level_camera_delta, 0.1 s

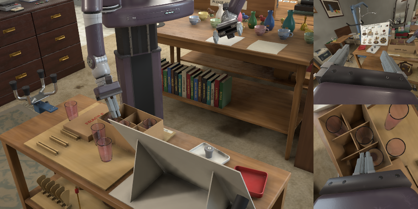R -195 696 1172, 28 86 -42, -83 -1 -56, 5. L 277 492 1446, -21 7 -97, -90 37 22, 94. Base. Camera 796, -2 49 87, 100 5 0

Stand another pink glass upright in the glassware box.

R499500499500500500497 L500500500500500500500 B500500500
